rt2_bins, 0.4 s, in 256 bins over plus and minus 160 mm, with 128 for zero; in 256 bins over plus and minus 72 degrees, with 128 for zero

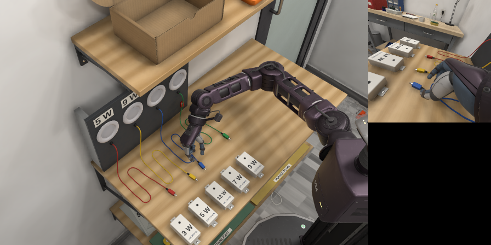R 468 -210 40, -29 37 -88, 78 62 0, 18, tips 13 18 104, 13 60 105, 5 36 63, -9 34 56, -18 33 50. Base. Camera 531 448 1132, -2 -59 -81, -100 2 1

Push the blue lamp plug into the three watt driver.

0 127 129 126 129 129 128 221 128 139 126 128 120 126 128 128 127 128 128 127 128 128 127 128 128 128
